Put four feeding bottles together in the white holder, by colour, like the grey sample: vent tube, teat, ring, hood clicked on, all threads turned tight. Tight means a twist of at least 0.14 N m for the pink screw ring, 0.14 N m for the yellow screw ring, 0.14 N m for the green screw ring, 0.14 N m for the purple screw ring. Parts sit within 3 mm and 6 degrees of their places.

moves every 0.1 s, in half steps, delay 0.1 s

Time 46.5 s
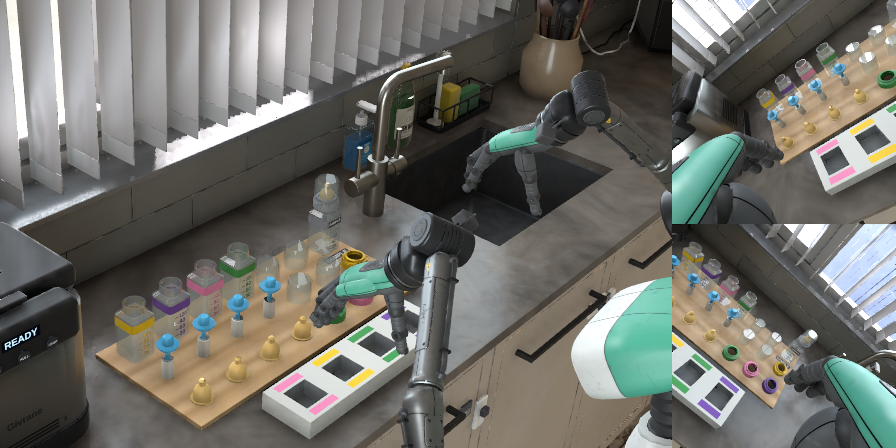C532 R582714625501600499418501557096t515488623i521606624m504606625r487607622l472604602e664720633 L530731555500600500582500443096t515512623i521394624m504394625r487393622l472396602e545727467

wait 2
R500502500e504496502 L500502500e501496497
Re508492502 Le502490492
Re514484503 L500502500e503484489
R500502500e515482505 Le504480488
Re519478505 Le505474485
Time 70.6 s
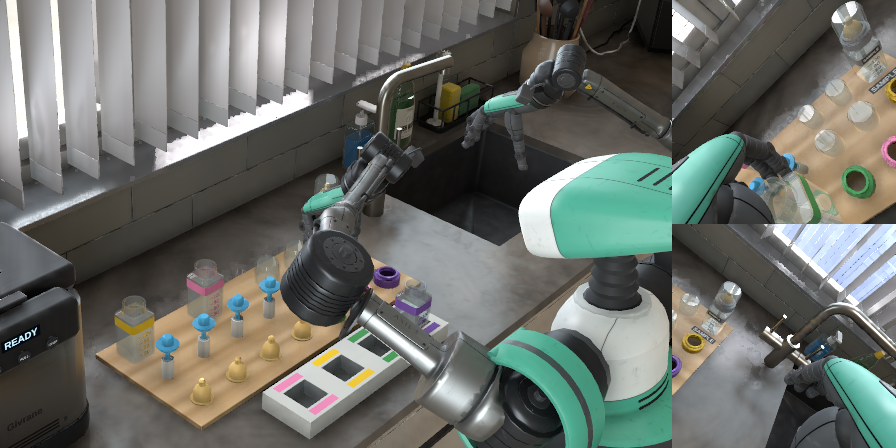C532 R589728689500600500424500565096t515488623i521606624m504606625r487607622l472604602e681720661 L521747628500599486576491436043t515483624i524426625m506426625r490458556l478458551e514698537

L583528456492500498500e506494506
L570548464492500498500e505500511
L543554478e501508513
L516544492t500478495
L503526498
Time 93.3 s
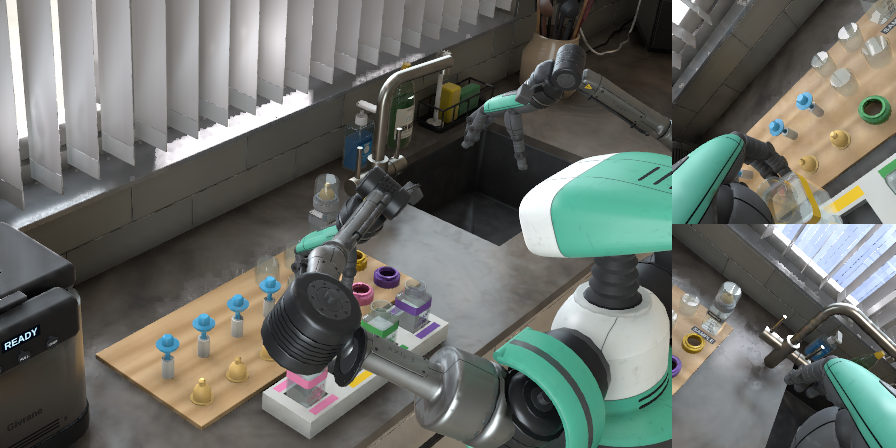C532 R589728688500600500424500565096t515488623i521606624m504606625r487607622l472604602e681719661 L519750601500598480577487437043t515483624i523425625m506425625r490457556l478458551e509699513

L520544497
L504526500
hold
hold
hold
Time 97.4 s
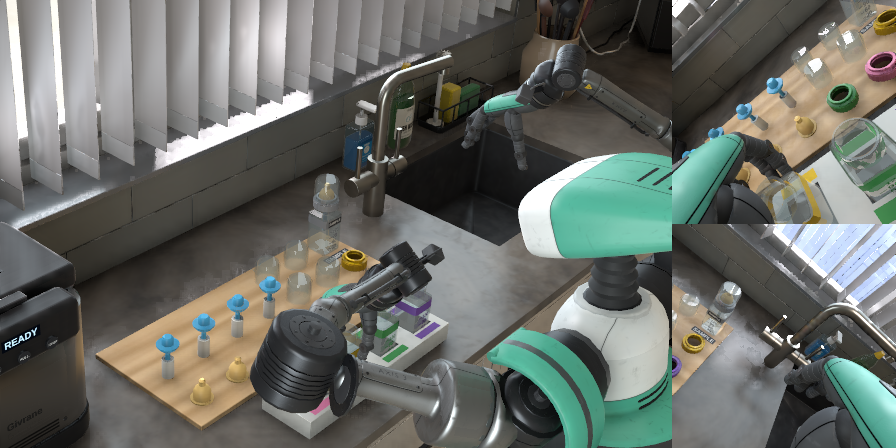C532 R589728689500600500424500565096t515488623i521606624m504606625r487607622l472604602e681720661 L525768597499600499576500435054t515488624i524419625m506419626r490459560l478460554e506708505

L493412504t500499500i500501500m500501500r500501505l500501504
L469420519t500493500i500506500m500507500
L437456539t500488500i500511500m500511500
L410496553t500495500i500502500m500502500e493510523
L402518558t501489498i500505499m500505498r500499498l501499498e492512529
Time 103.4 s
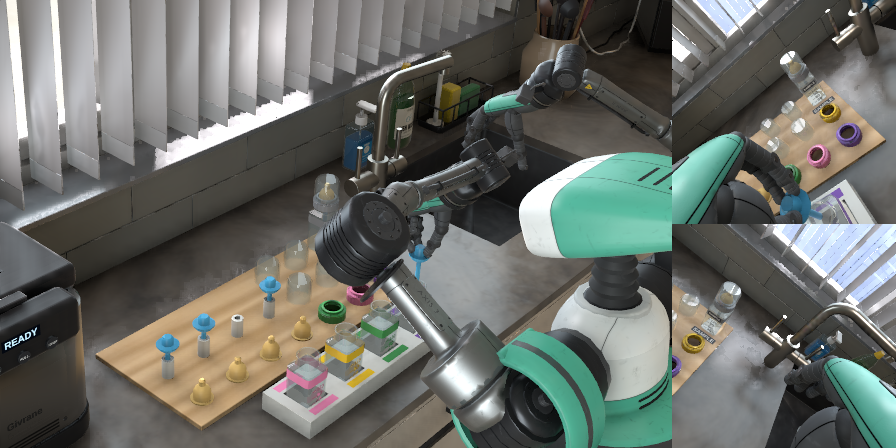C532 R589728689500600500424500565096t515488623i521606624m504606625r487607622l472604602e681719661 L555744631500600500576500435011t514468624i524443626m506442625r490458556l478459551e524689545

L500566500e494518513
L500556500e497512511
L502536499
L502518499i499507498r500499499
L499506498t501494499i499504499m500503499r500499500
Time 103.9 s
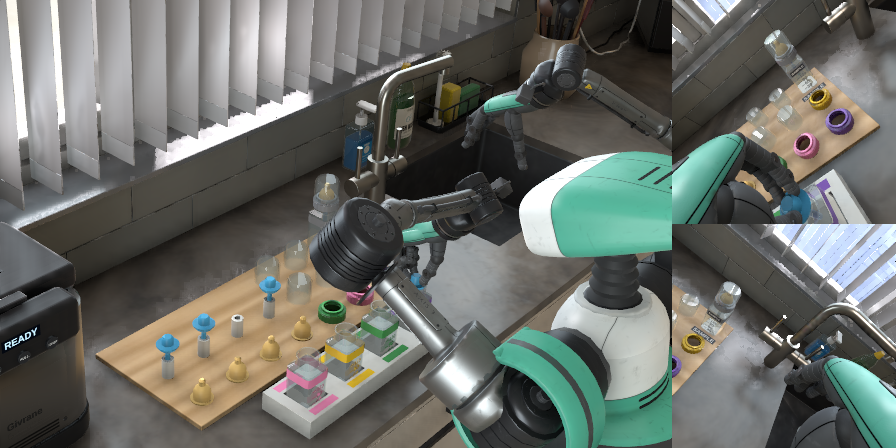C532 R589728689500600500424500565096t515488623i521606624m504606625r487607622l472604602e682719661 L555758631500600500576500435011t514468624i524443626m506442625r490458556l478459551e522693548

L499504498t500501500i499500500m500499500r500501500
Li500499500r500501500
Lt500501500i500498500m500498500
L500504500498500501500t500501500i500497500m500498500
Lt500503500i500495500m500496500
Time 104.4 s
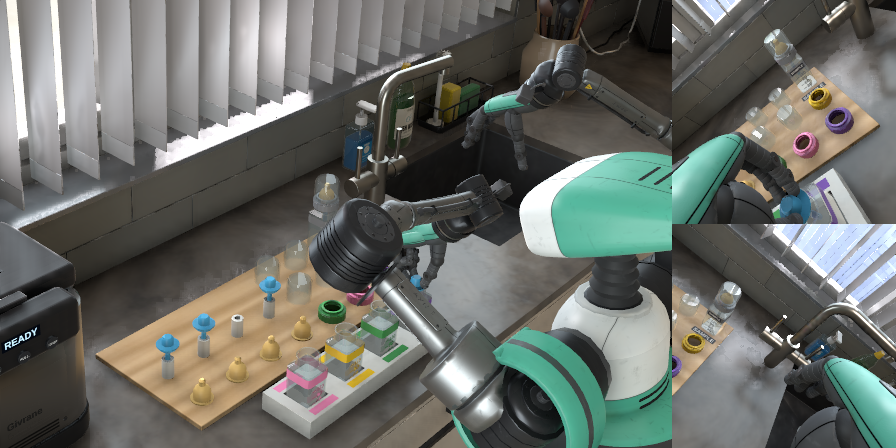C532 R589728688500600500424500565096t515488623i521606624m504606625r487607622l472604602e682719661 L555758631500600500576500435015t514471624i523442626m506440625r490459556l478459551e522693548

Lt501505500i500489500m500494500r500501504l500501501
L499502498500500500500t501503500i500488500l501502505
Lt501500500i500489500r500501507l500501504
Li501493500m500498500l501502504
Li501500500r500501503l500501505
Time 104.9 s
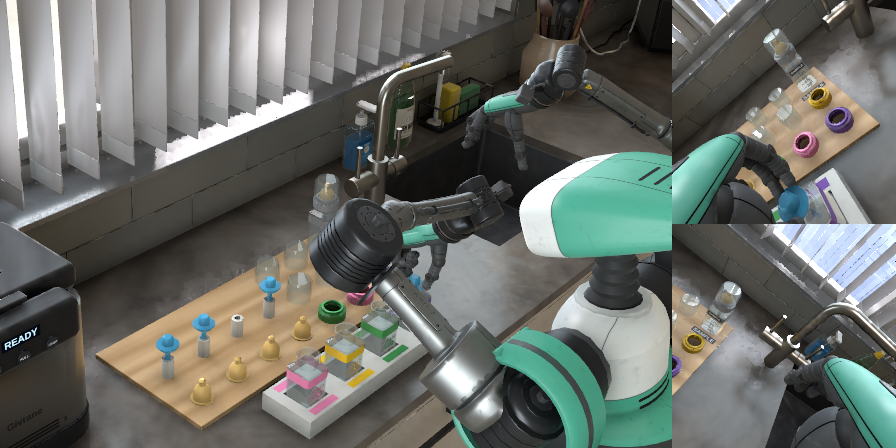C532 R589728688500600500424500565096t515488623i521606624m504606625r487607622l472604602e682719661 L555759631500600500576500435027t515474625i523430625m506435625r490460562l478460555e522693548

Li500504500m501498501r500500502
L500496500t500503500i500502500m501495501r500500502
L500480500m501494501
L494460501m500495501r500500502
L464454506t500501500m500499500l501500500
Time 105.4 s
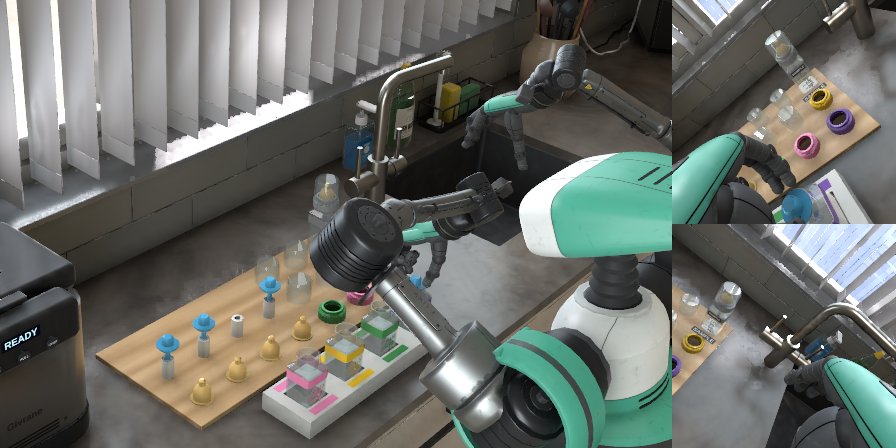C532 R589728689500600500424500565096t515488623i521606624m504606625r487607622l472604602e682719661 L554755631500600500576500435031t515476625i524431625m507429625r490460565l478461559e522692547

L430462508m499502500
L401488511e472514466
L390512512e469524469
L385526512e470530474
L386526514e474528476
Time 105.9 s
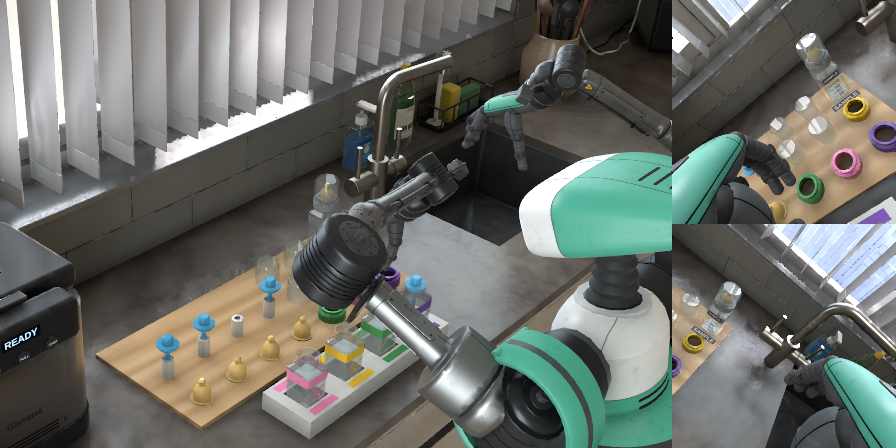C532 R589728688500600500424500565096t515488623i521606624m504606625r487607622l472604602e682719661 L534752634500600500576500435030t515476624i524431625m506431625r490460566l479461559e517695540

L386524514
L388524513
L388526513
L394524511
L416518509e494516501
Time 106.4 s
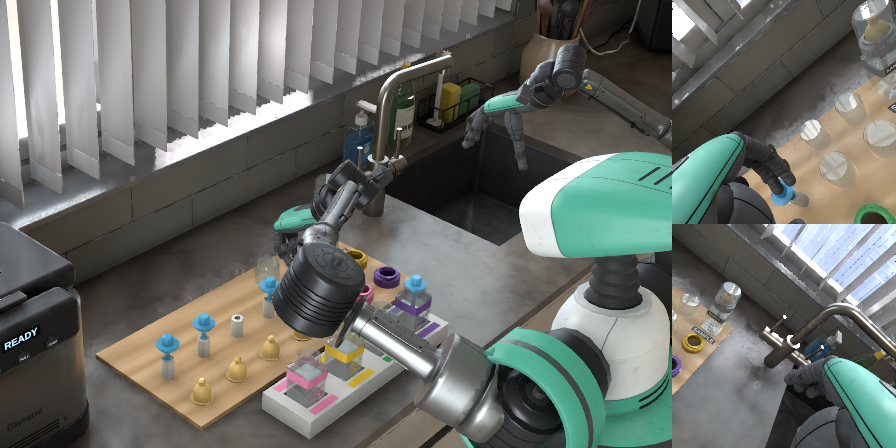C532 R589728688500600500424500565096t515488623i521606624m504606625r487607622l472604602e682719661 L504759638500600500576499435030t515476624i524431625m506431625r490460566l479461559e511703537

L445512506e498508504
L474504504e499504503
Le498506501
hold
hold
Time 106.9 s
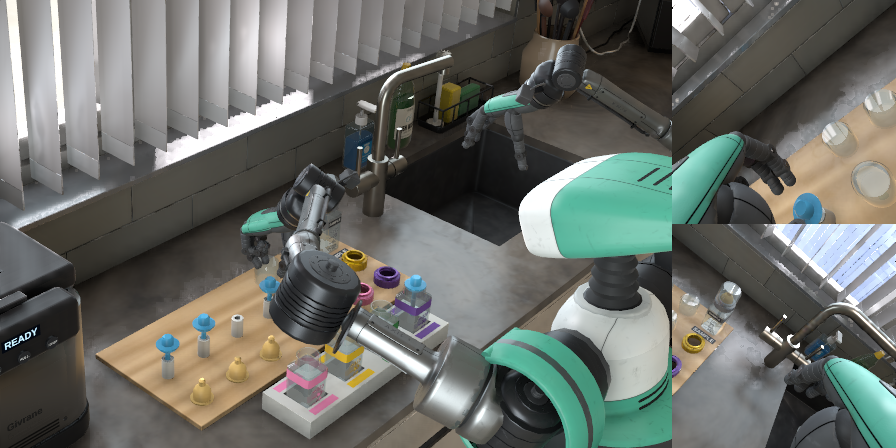C532 R589728688500600500424500565096t515488623i521606624m504606625r487607622l472604602e681720661 L494761639500600500576500435030t515476625i524431625m506431625r490460566l479461559e510707537

hold
hold
hold
hold
hold
L502512499
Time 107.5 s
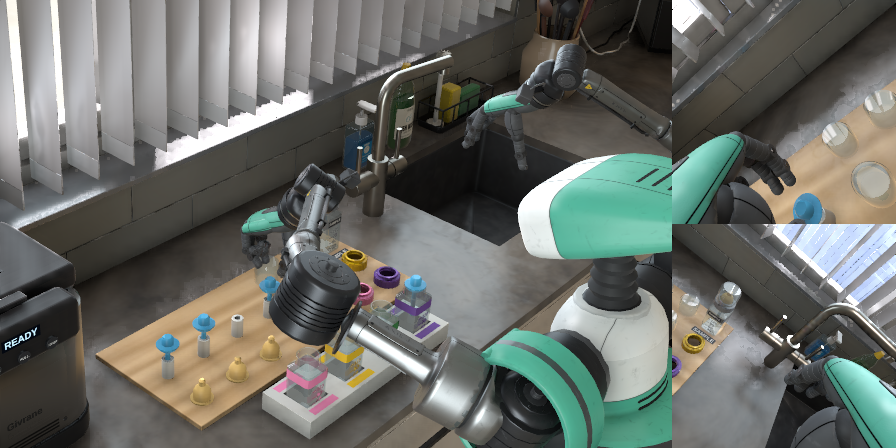C532 R589728688500600500424500565096t515488623i521606624m504606625r487607622l472604602e681720661 L494761639500600500576500435030t515476625i524431625m506431625r490460566l479461559e510707537

L502524499t500497500i500501501m500503500
L501532497t500495500i500504501m500505500
L500528500t500495500i500504500m500505500
L500518500t500495500i500507500m500505500
L500510500t500495500i500507500m500505500
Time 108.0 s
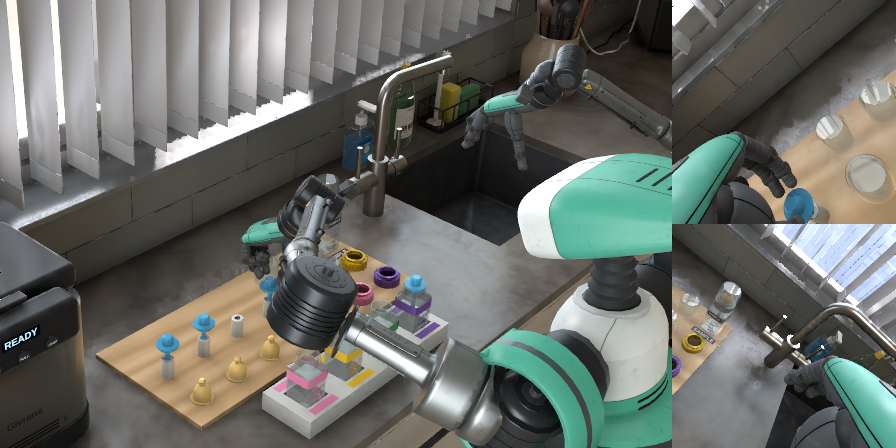C532 R589728689500600500424500565096t515488623i521606624m504606625r487607622l472604602e681720661 L494767639500600500576500435022t515471625i524435626m506436625r490460566l479461559e509709537

Lt500496500m500505500
Lt500495500i500507500m500505500
Lt500500499i500507500m500501500
Lt500500499
Lt500493498i499503498m500503498r500500499
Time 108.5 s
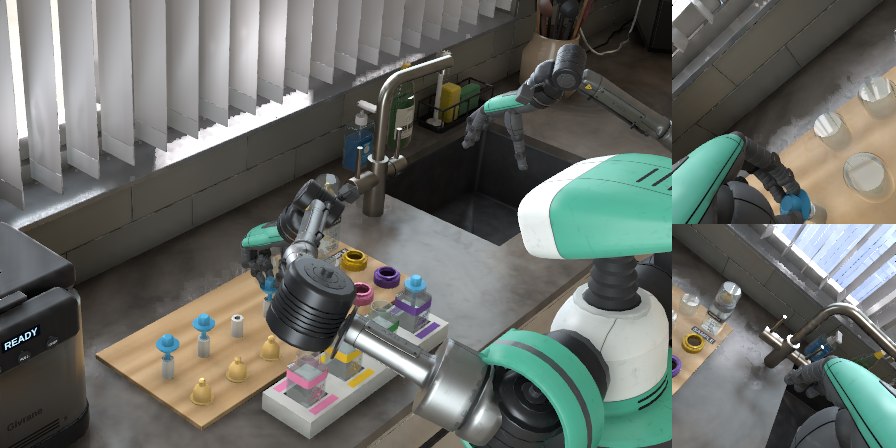C532 R589728689500600500424500565096t515488623i521606624m504606625r487607622l472604602e681720661 L494768639500600500576500435013t515469625i524442626m506440626r490460566l479461559e509709537

L502502499498500501500t501487497i498503498m500506498r500500497l500500498
Lt501490498i499501498m500504498l501500497
Lt501491498i499503499r500500497
Lt501491498i499505498m500505498r500500497l501499497
Lm500506498r500500497
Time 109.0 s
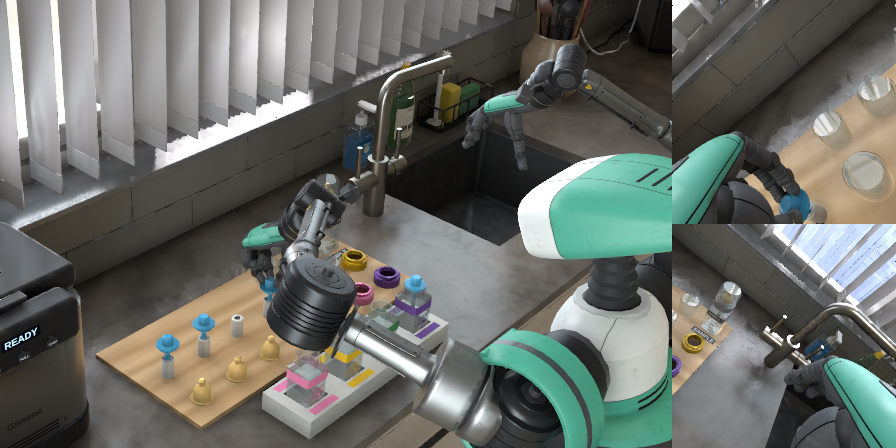C532 R589728689500600500424500565096t515488623i521606624m504606625r487607622l472604602e681720661 L494768639500600500576500435011t515467624i524442626m506440626r490460563l479461557e509709537

L497500499r500500497l500500498
Lt501490497r500500497l500500498
Ll500500498
hold
Lr500499498l500499498
hold
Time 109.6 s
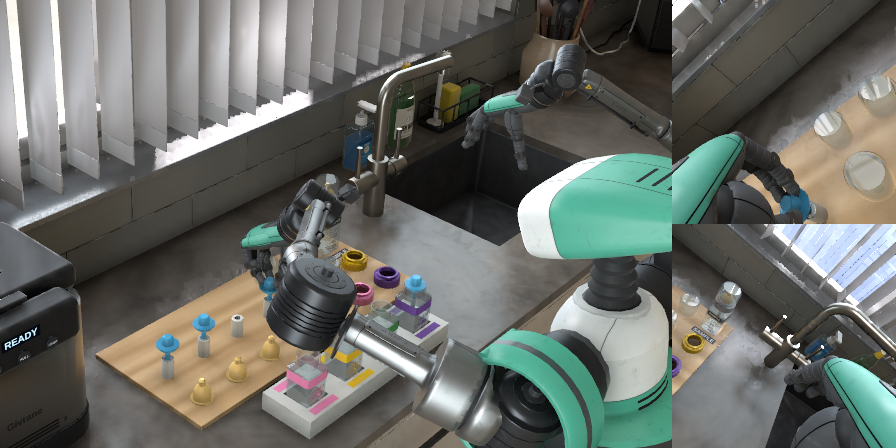C532 R589728689500600500424500565096t515488623i521606624m504606625r487607622l472604602e681720661 L494768639500600500576500435011t515467624i524443626m506440626r490460558l479460553e509709537

L500490500
L500472500
L500444500r500499499l500499499e508474498
L500418500e511466495
L511400495e515458493
L528406485r499498499
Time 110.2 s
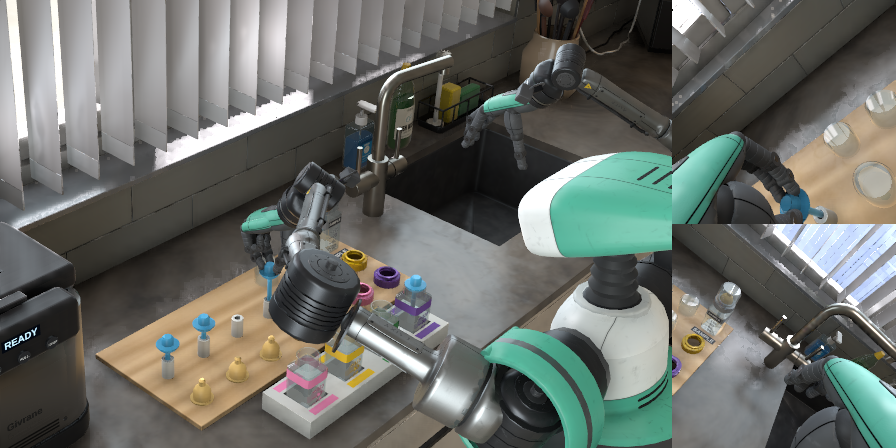C532 R589727689500600500424500565096t515488623i521606624m504606625r487607622l472604602e682719661 L494757639500600500576500435011t515467624i524443626m506440626r490459556l478459551e510705537

L551422476
L574452459
L592476451t501489497i499506498m500507497e502474461
L597486447501500497500t501487496e505472462
L597488447m499508497
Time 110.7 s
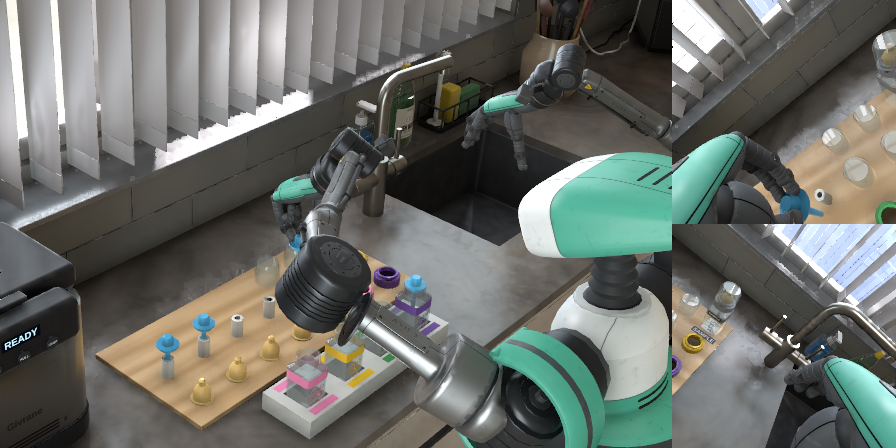C532 R589728689500600500424500565096t515488623i521606624m504606625r487607622l472604602e681719661 L508741631499600500576501435011t515467624i524443626m506440626r490457556l478459551e512697530

L597490447
L596490450
L594490451e515474486
L578498459
L551512473
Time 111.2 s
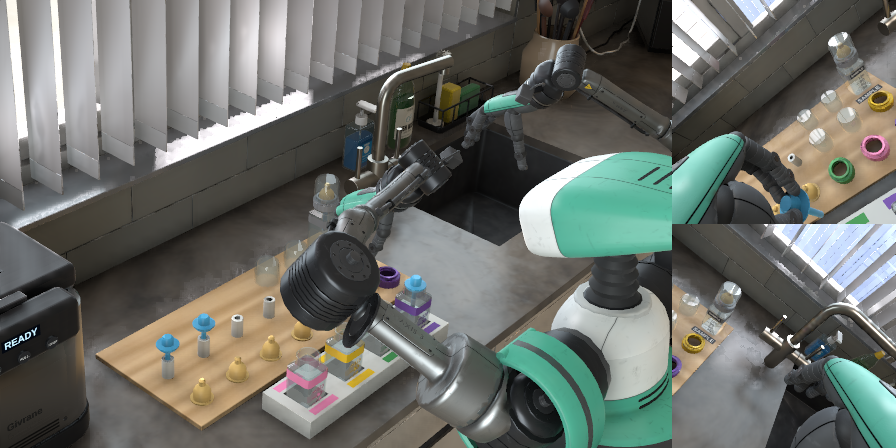C532 R589728689500600500424501565096t515488623i521606624m504606625r487607622l472604602e681719661 L535738617499600500576501435010t515467624i524443625m505440626r490457556l478459551e515689523

L527518486
hold
hold
L500500500
hold
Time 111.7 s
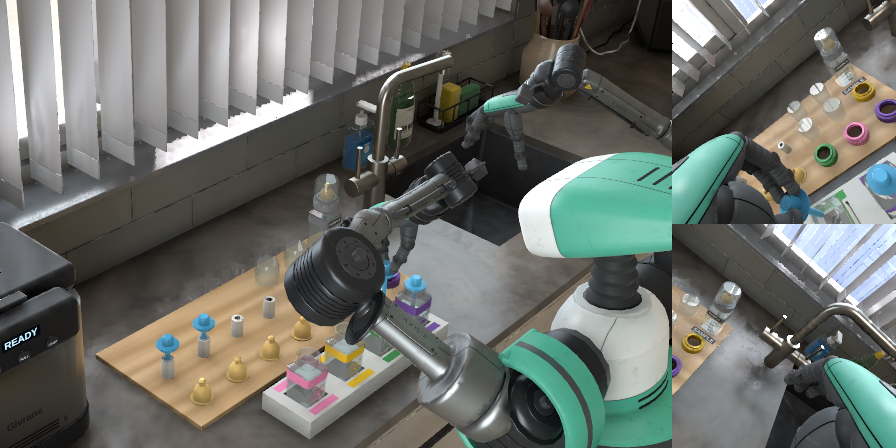C532 R589728689500600500424500565096t515488623i521606624m504606625r487607622l472604602e681719661 L540741614500600500576500435010t515467624i524443625m505440626r490457556l478459551e515689523

L500510500
L501528502
L501548502
L500562500e493514511
L500564500e493514511
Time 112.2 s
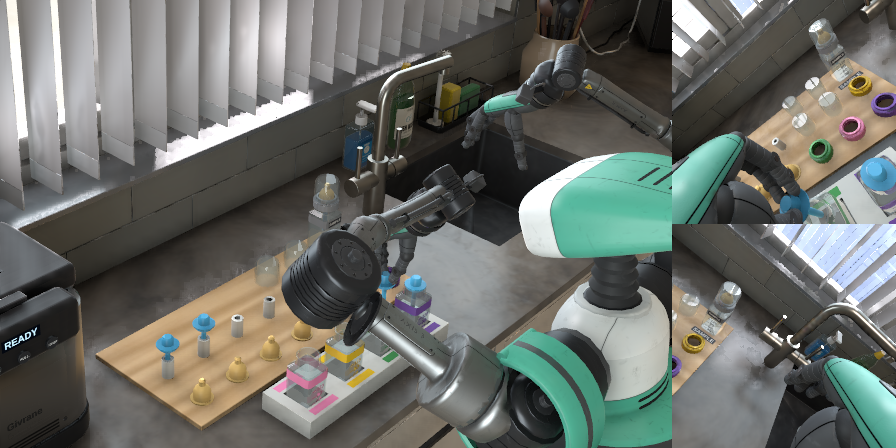C532 R589728689500600500424500565096t515488623i521606624m504606625r487607622l472604602e681719661 L540748614500600500576500435010t515467624i524443625m505440626r490457556l478459551e514691524

L502554499
L502538499
L499520498
L499508498t500493498i499503499m500504498
Lt499500500i500499500m500500501
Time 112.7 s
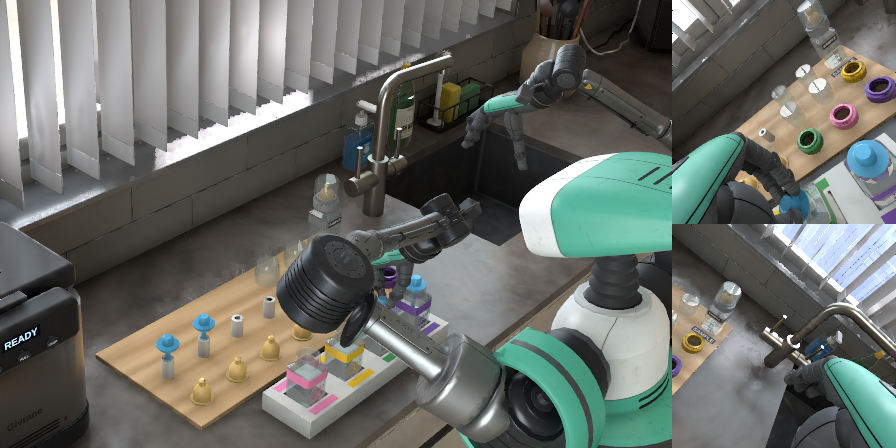C532 R589728689500600500424500565096t515488623i521606624m504606625r487607622l472604602e682719661 L540758614500600500576500435010t515467624i524443625m505441626r490457556l478459551e513694527

L500504500t500501500m500499500
Lt500502500i500498500m500498500
Lt500502500i500498500m500497500
Lt500502500i500497500m500496500
Lt500505500i500491500m500493500r500501504l500501503
L499502498t500503500i500490500m501493500
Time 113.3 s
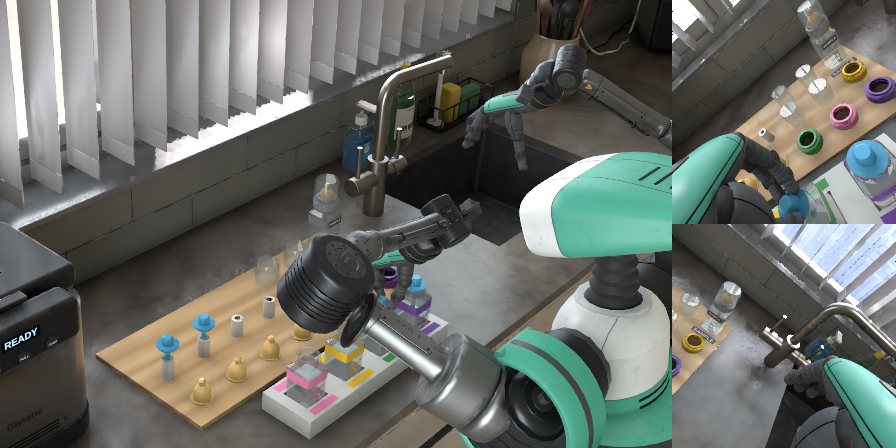C532 R589728688500600500424500565096t515488623i521606624m504606625r487607622l472604602e682719661 L540758614500600500576500435016t515470624i524441625m505438625r490457556l478459551e513694527

Li499490500m501494500r500502507l501502506
Li499493500m501496500l501501504
Lr500500504
Li500502500r500500502l500500502
L500494500t500503500i501501500m501496501r500500502
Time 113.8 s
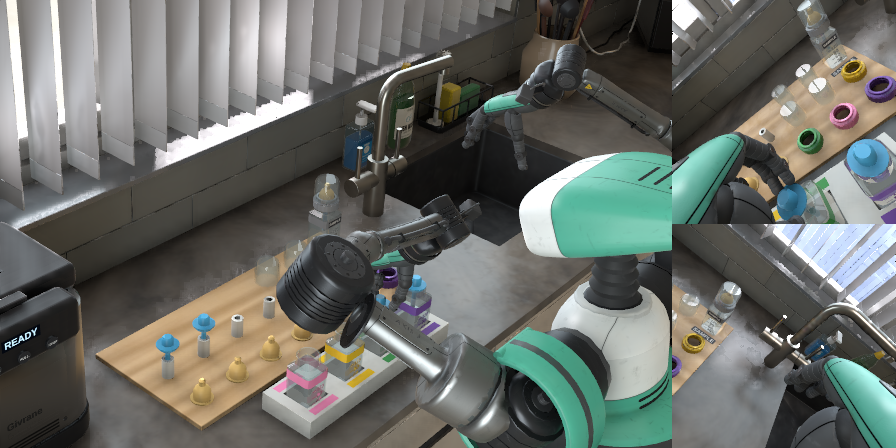C532 R589728689500600500424500565096t515488623i521606624m504606625r487607622l472604602e682719661 L540758614500600500576500435028t515473624i523429625m506432624r490459563l478460557e513695527

L500476500m501495501l500500502
L490458499t500502500m500498501r500500502
L458452497m499501500r500501501
L426464494m499503500l501500501e491506454
L400490491e484518447
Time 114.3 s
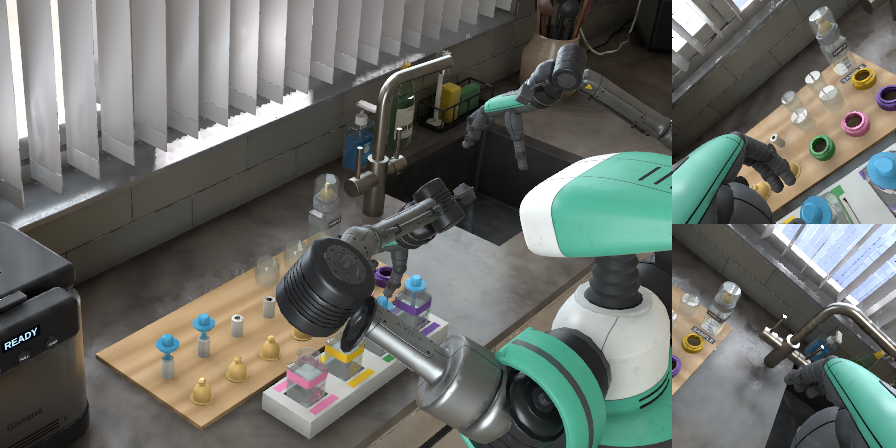C532 R589728689500600500424500565096t515488623i521606624m504606625r487607622l472604602e682719661 L535751614500600500576500435031t515476624i524430625m506429625r490460566l478461559e513694524

L390512490
L386522490
L386524490
L389524491
L389522491e490528476
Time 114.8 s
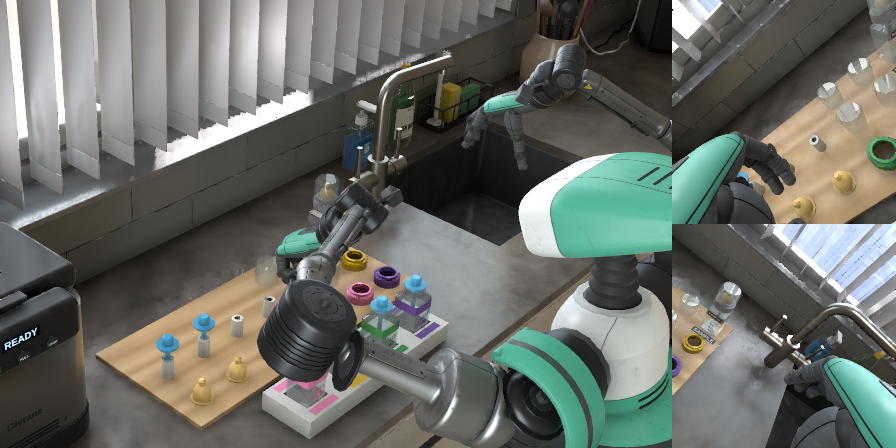C532 R589728689500600500424500565096t515488623i521606624m504606625r487607622l472604602e681719661 L507754612501600500576499435030t515476624i524430625m506431625r490460566l479461560e508701512

L388524489e493520485
L389522491
L392522492
L401520493
L423514493
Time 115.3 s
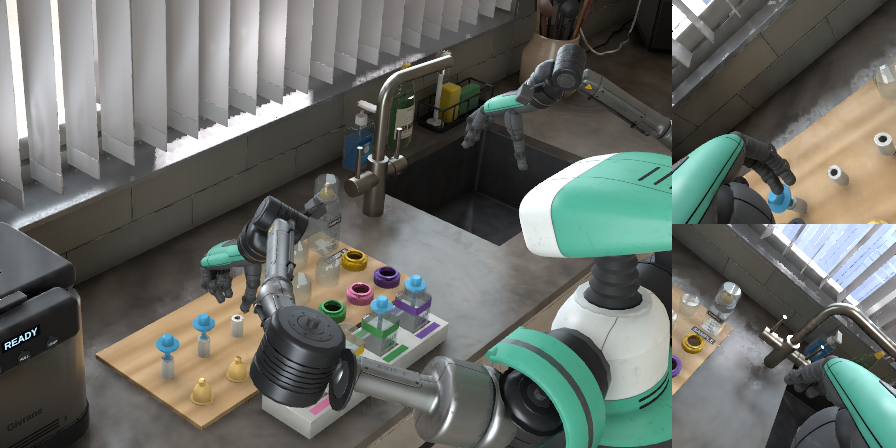C532 R589728688500600500424500565096t515488623i521606624m504606625r487607622l472604602e682719661 L478760610501600500576499435030t515476624i524430625m506431625r490460566l479461560e506708508

L450508495
L477502498
hold
hold
hold
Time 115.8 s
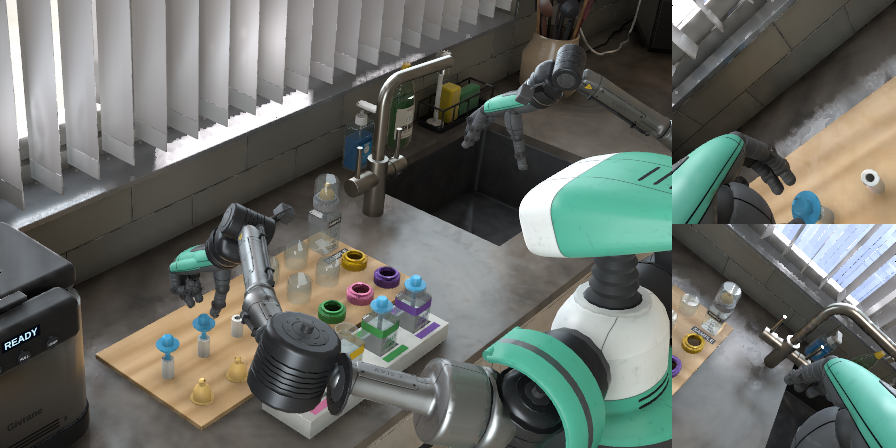C532 R589728689500600500424500565096t515488623i521606624m504606625r487607622l472604602e682719661 L469762609501600500576500435030t515476624i524430625m506431625r490460566l479461560e505711509

L501510502
L499522503t500497500i500502500m500503500
L499528503498500501500t500495500i500504500m500505500
L501524502t500495500m500505500
L501518502t500495500i500504500m500505500
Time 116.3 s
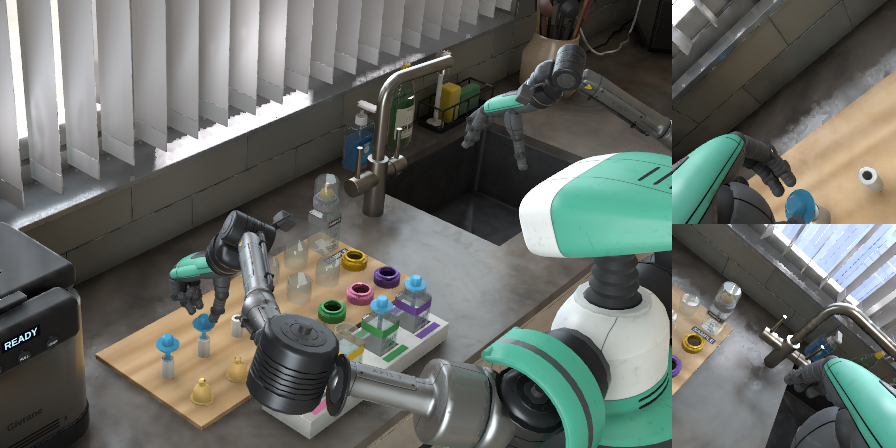C532 R589728689500600500424500565096t515488623i521606624m504606625r487607622l472604602e682719661 L469766609500600500576500435023t515472624i524433625m506435625r490460566l479461560e504712509

L500510500t500496500i500504500m500505500
Lt500496500m500505500
Lt500496500i500504500m500505500
Lt500501500i500504501m500500499
Li500504500m500500499
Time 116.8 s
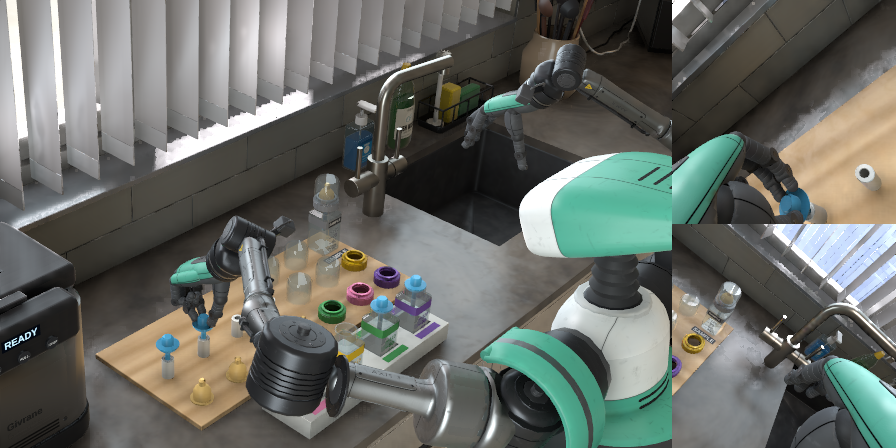C532 R589728688500600500424500565096t515488623i521606624m504606625r487607622l472604602e682719661 L469768610500600500576500435015t515468625i524438625m506439626r490460566l479461560e504713510

Li500505500
Li500506500
hold
Lt500496499i499501499
Lt501491498i499501498m500502499r500499499l500500499
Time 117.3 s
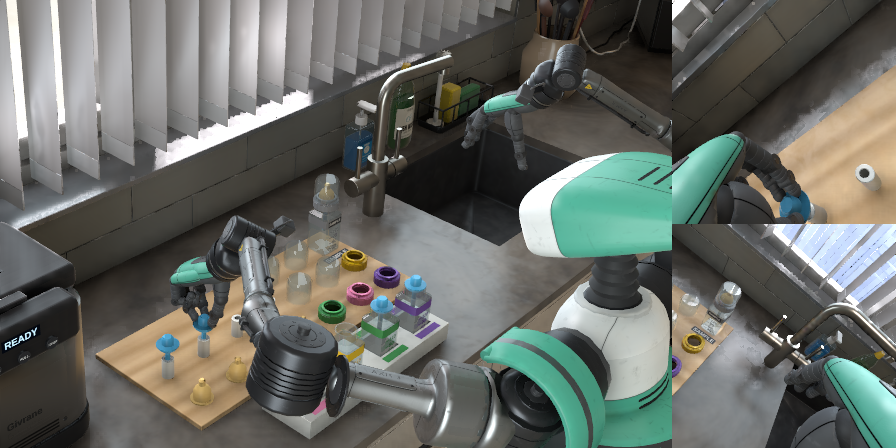C532 R589728689500600500424500565096t515488623i521606624m504606625r487607622l472604602e682719661 L469768610500600500576500435014t515470625i524444626m506439625r490460566l479461560e504713510

Lt501487497i499503498m500504499r500500497l500500497
Lt501490497
Lt501492498i499505499r500500497
Lm500505498r500500497l501499498
Ll501499498
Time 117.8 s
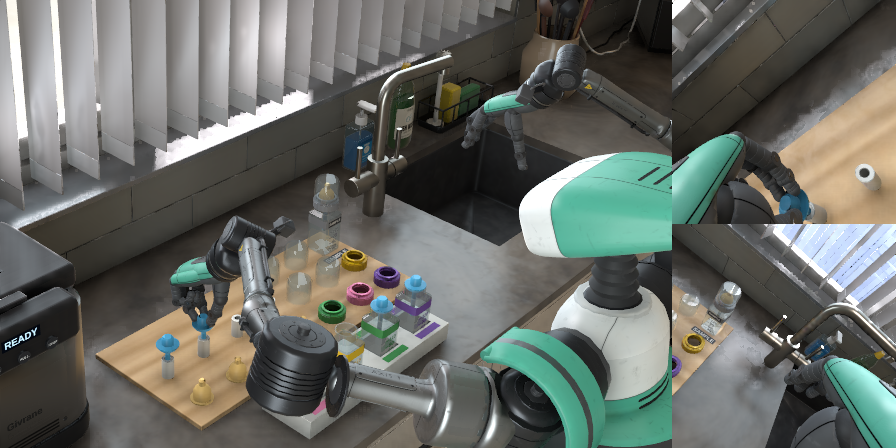C532 R589728689500600500424500565096t515488623i521606624m504606625r487607622l472604602e682719661 L469768610500600500576500435011t515467624i524443625m506439625r490460563l479461557e504713510

Lr500500497l501499498
L500496500r500500497l500500498
L500482500e503490498
L502460499r500499497l500500498e506478499
L502432499
L507410496
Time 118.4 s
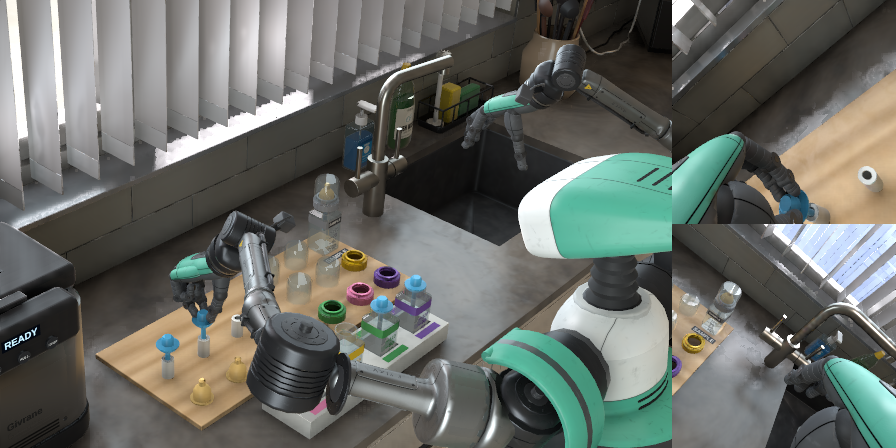C532 R589728689500600500424501565096t515488623i521606624m504606625r487607622l472604602e681720661 L469764609500600500576500435011t515467624i524443626m507439625r490460558l479460553e505711509

L528414480r500499499l500499499
L551426464
L570446450e515480444
L580462444502500499500t501490497i499505498m499505498r499499499l500499499
L585474440t501489497i499506498m499506498
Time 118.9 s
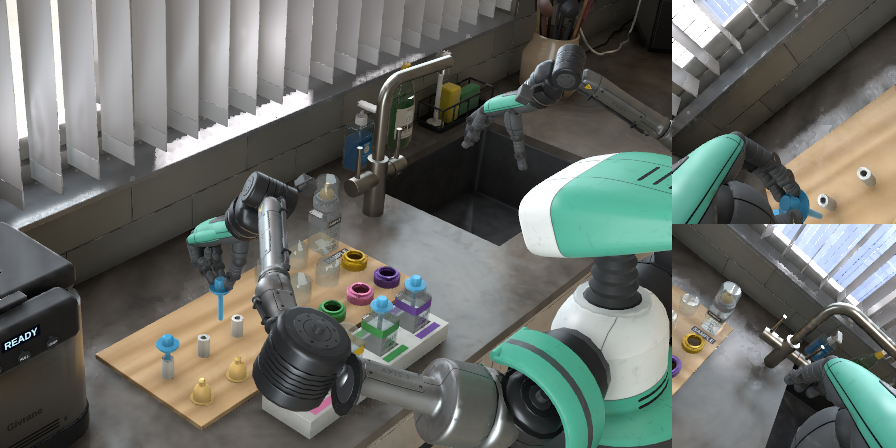C532 R589728689500600500424500565096t515488623i521606624m504606625r487607622l472604602e681719661 L478745603499600500576500435011t515467624i524443626m507439625r490459557l478459552e507705502

L587474439t501488496m499506497r500498499
L587474439t501487496i498507497m500507497
L585474440r500499500e519500451
L582482442i498506498e518502453
L575492447e516506462
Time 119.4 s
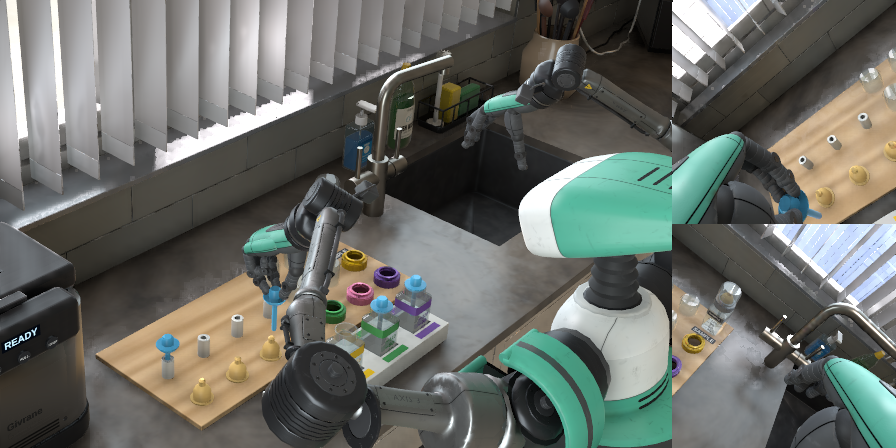C532 R589728689500600500424500565096t515488623i521606624m504606625r487607622l472604602e681719661 L502737586499600501576501435010t515467624i524444625m506440625r490457556l478458551e513706484

L552512463
L526526482
L507522496t501490497m500506498
Lt500492498i499505498m500505498
L501502502
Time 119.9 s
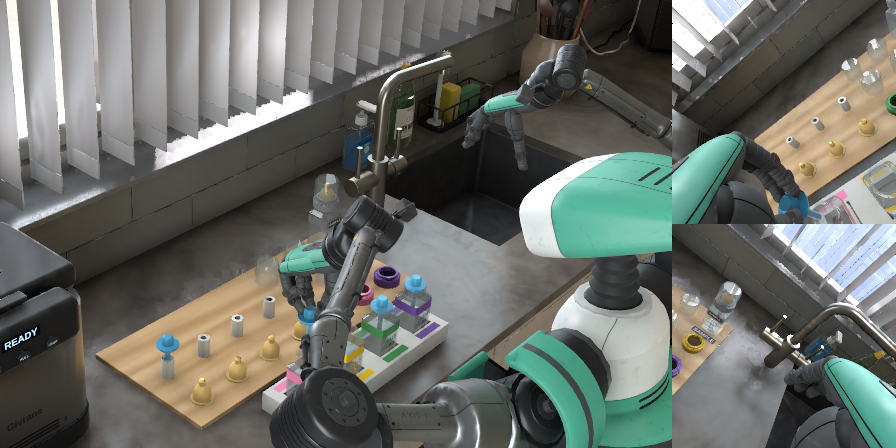C532 R589728688500600500424500565096t515488623i521606624m504606625r487607622l472604602e681719661 L511740579499600500576501435010t515467624i524444625m506440625r490457556l478458551e514708480

hold
L502504499i499504499
L503518501
L503536505
L502554503
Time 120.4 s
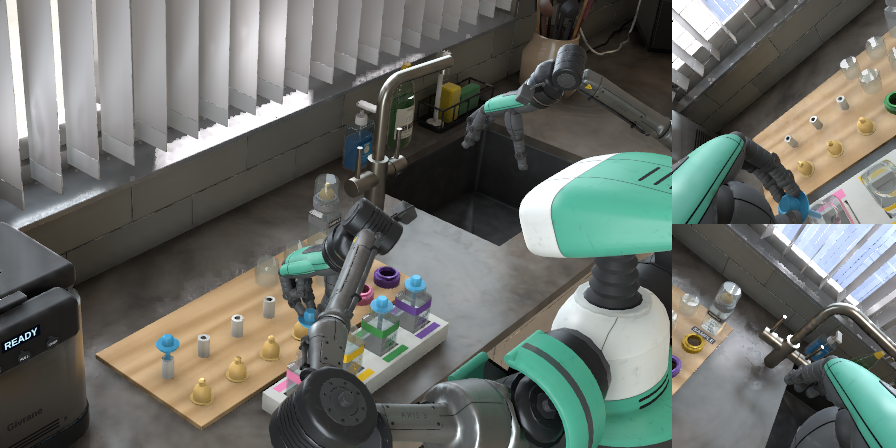C532 R589728688500600500424500565096t515488623i521606624m504606625r487607622l472604602e681719661 L511742580500600500576500435011t515468624i524444625m506440625r490457556l478458551e513709480

L501564502
L500560500
L502548499
L501530497
L500512500t501493499i500503499m500504499
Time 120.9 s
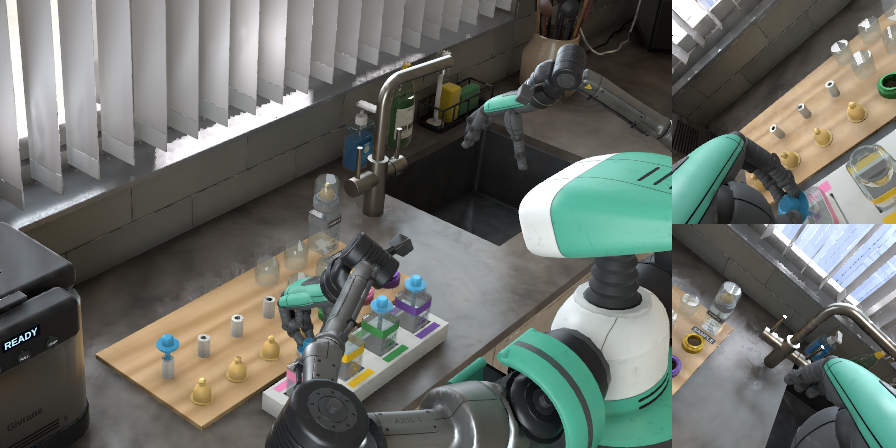C532 R589728688500600500424500565096t515488623i521606624m504606625r487607622l472604602e681719661 L512756580500600500576500435011t515468624i524444625m506440625r490457556l478458551e512714480

L500504500t500498500i500501500m500501500
Lt500501500i500499500m500499500
Li499498500m500499500
Lt500502500i500497500m500498500
Lt500502500i500497500m500498500
